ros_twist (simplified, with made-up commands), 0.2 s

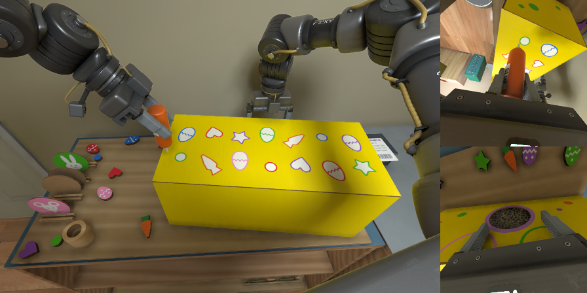R 590 -338 197, -10 3 -99, -26 -97 -1, 110. L 483 -23 377, -14 -55 -82, 97 -25 0, 35. Base. Head -18 47. Camera 126 -25 674, 65 -21 -73, -31 -95 0

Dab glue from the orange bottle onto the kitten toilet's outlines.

right_twist: {linear: {x: -0.007, y: 0.011, z: 0.002}, angular: {x: -0.04, y: 0.02, z: 0.00}}
right_gripper: {position: 0.110}
left_twist: {linear: {x: 0.000, y: 0.000, z: 0.000}, angular: {x: 0.00, y: 0.00, z: 0.00}}
left_gripper: {position: 0.033}
cmd_vel: {linear: {x: 0.000, y: 0.000}, angular: {z: 0.00}}
head: {pan: 0.00, tilt: 0.00}
